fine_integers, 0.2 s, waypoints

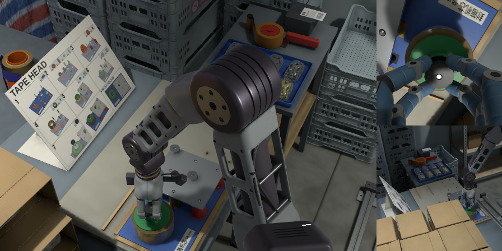R 651 -103 122, 1 -1 -100, -44 90 -1, 16, tips 18 -16 147, 18 16 146, -18 15 147, -18 -14 147. Base. Camera 232 489 1169, 32 -61 -72, -89 -46 0
65071,-10301,12168,-7012,30540,-126,1568,1850,-1588,14675,1842,1580,14643,-1842,1517,14664,-1842,-1399,14662,0,0,0

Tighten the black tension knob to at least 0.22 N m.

64974,-10341,12168,311,31376,-21,0,1841,-404,14197,1842,232,14077,-1842,82,14005,-1842,106,13994,0,10,2
